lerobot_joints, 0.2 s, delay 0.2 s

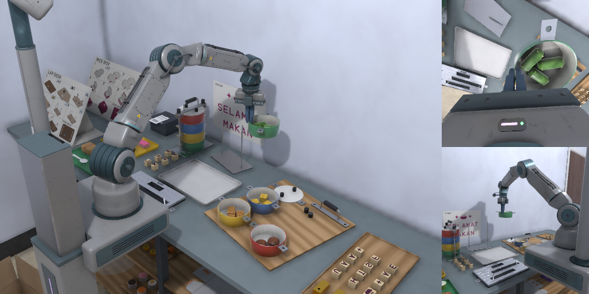R joints -14 44 -30 70 22 71 -44, 677 -33 307, 0 0 -100, 47 -88 1, 2. Torso joints 607. Base. Camera -634 -1107 1091, 64 60 -47, 69 -73 1
{"j1.pos": -13.9, "j2.pos": 43.9, "j3.pos": -30.4, "j4.pos": 70.2, "j5.pos": 21.6, "j6.pos": 71.1, "j7.pos": -44.0, "grip.pos": 2, "t1.pos": 606.8, "forward.pos": 0.0, "left.pos": 0.0, "turn_left.pos": 0.0}

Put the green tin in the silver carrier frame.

{"j1.pos": -16.2, "j2.pos": 45.0, "j3.pos": -26.2, "j4.pos": 66.6, "j5.pos": 19.2, "j6.pos": 72.3, "j7.pos": -54.1, "grip.pos": 0, "t1.pos": 606.4, "forward.pos": 0.0, "left.pos": 0.0, "turn_left.pos": 0.0}
